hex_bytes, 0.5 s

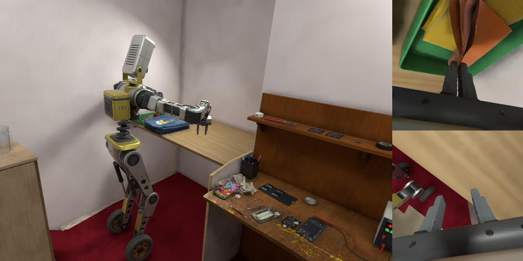R 70 523 1510, -2 98 21, 99 -1 10, 44. L -346 584 2241, -15 86 49, -90 -32 28, 4. Base. Camera 1492, 2 32 95, 100 -6 0

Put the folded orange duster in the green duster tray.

80080080080080080098983A72786A82C8DE9A2F80800800800
